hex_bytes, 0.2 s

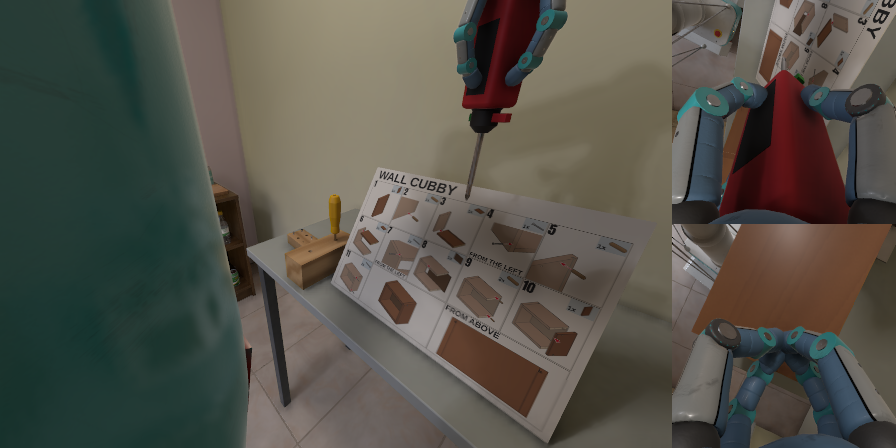R 481 97 1, -52 83 21, 81 40 44, 2, tips 0 -7 118, 1 0 120, 0 8 117, -7 0 117. L 174 -35 308, 1 100 1, -26 0 97, 35, tips 0 24 122, 24 0 123, 0 -24 122, -25 0 122. Base. Head 60 25. Camera 385, 0 43 91, 100 0 0

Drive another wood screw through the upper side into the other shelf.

800800800800800800F4C8007638528E98008B58008DB88F72580088F8D2A458027FC8166A0D71800800800800800800800800800800800800800800800800800
